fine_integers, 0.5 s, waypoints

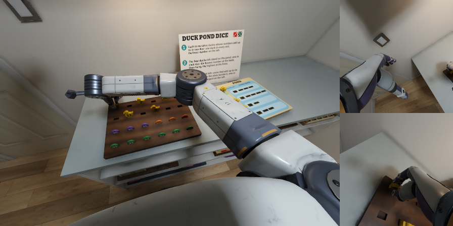R 595 161 842, 0 0 -100, 100 0 0, 8, tips 15 34 124, 24 56 126, 6 58 125, -10 40 61, -21 39 55. L 607 380 1218, 0 0 -100, -100 0 0, 96, tips 15 12 123, 21 -106 124, 4 -106 125, -13 -107 122, -28 -104 102. Base. Head -15 51. Camera 124 -19 1286, 61 -16 -78, -25 -97 0
59499,16143,84166,-22196,-22180,29,791,1492,3398,12442,2433,5584,12603,620,5794,12518,-955,3977,6121,-2076,3942,5493,60692,38049,121776,22215,-22208,2,9600,1507,1197,12309,2108,-10565,12424,399,-10619,12530,-1253,-10689,12155,-2814,-10438,10221,0,0,0,-2546,8931

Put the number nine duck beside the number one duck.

59247,15175,88166,-22168,-22253,26,0,1603,4401,12161,2296,5016,12416,591,5438,12355,-952,4025,5769,-2078,3997,5262,60594,38030,121782,22216,-22209,3,9600,1507,1197,12309,2108,-10565,12424,399,-10619,12530,-1252,-10689,12155,-2814,-10438,10221,-10,32,-5,-2548,8931
